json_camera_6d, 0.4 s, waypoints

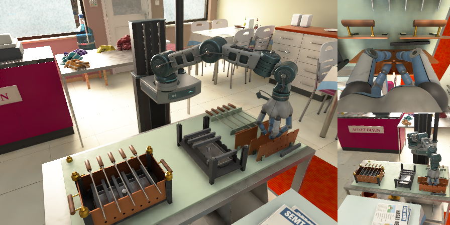R 429 84 921, 3 87 49, 96 11 -26, 26, tips 0 -22 158, 22 0 157, 0 22 157, -22 0 157. Base. Camera 623, -3 -87 -49
{"arm": {"position": [0.429, 0.084, 0.921], "rotation": [0.281, -0.476, 0.833, 0.959, 0.115, -0.258], "gripper": 0.026, "thumb": [0.000, -0.022, 0.158], "index": [0.022, 0.000, 0.157], "middle": [0.000, 0.022, 0.157], "ring": [-0.022, 0.000, 0.157]}, "base": [0.000, 0.000, 0.000]}

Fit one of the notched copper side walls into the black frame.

{"arm": {"position": [0.429, 0.084, 0.921], "rotation": [0.281, -0.476, 0.834, 0.959, 0.113, -0.259], "gripper": 0.016, "thumb": [0.000, -0.016, 0.158], "index": [0.017, 0.000, 0.157], "middle": [0.000, 0.018, 0.157], "ring": [-0.018, 0.000, 0.157]}, "base": [0.000, 0.000, 0.000]}
